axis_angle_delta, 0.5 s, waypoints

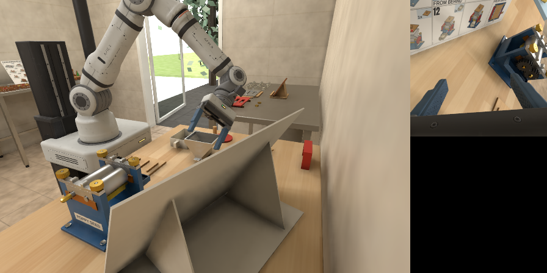R 540 -26 992, -12 -76 -64, -58 -47 66, 92. Base. Camera 786 -554 1245, -39 83 -39, 91 41 -2

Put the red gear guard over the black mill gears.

position: 14.0 11.5 -0.2; rotation: 0.78 -0.01 0.62 34.2; gripper: 11.0
